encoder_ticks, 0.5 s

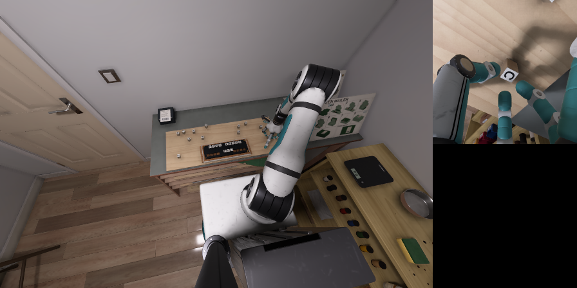R joints 34 53 98 0 29 74, 505 -303 881, 0 0 -100, -31 -95 0, 29, tips 0 -22 146, 112 -36 130, 13 18 147, -13 18 146, -113 -36 129. Torso joints 818. Base. Head -10 60. Camera 8 173 1748, 49 -9 -87, -17 -98 0
2438,2651,3159,2049,2382,2888,29,0,-22,146,112,-36,130,13,18,147,-13,18,146,-113,-36,129,818,0,0,2048,1934,2730

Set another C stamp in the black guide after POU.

2441,2683,3140,2049,2369,2886,24,0,-21,146,113,-37,129,12,16,147,-13,17,146,-113,-36,128,818,0,0,2048,1933,2730
